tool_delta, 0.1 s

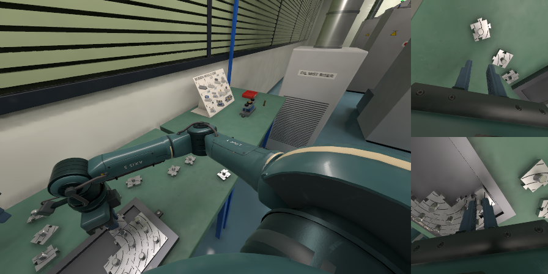R -271 438 177, -1 100 0, -52 -1 85, 13. L -555 385 166, 0 100 0, 100 0 1, 28. Base. Camera 495, 0 59 81, 100 0 0

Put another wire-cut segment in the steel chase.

R500501501501499500487 L500500500 B500500500
